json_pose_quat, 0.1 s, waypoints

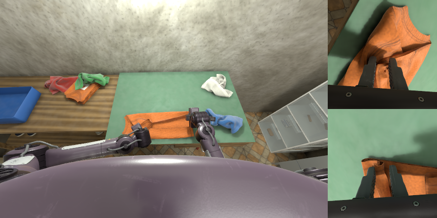R 466 -166 26, 48 2 -88, -88 -3 -48, 23. L 364 151 33, 44 28 -85, 72 46 52, 20. Base. Head 0 60. Camera 120 1 731, 50 0 -87, 0 -100 0
{"right": {"position": [0.466, -0.166, 0.026], "rotation": [0.181, -0.696, 0.673, -0.170], "gripper": 0.023}, "left": {"position": [0.364, 0.151, 0.033], "rotation": [0.129, 0.460, 0.846, 0.237], "gripper": 0.020}, "base": [0.000, 0.000, 0.000], "head": [0.001, 1.048]}

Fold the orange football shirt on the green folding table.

{"right": {"position": [0.464, -0.166, 0.027], "rotation": [0.136, -0.706, 0.682, -0.130], "gripper": 0.030}, "left": {"position": [0.363, 0.150, 0.035], "rotation": [0.110, 0.465, 0.855, 0.202], "gripper": 0.030}, "base": [0.000, 0.001, 0.000], "head": [-0.010, 1.047]}
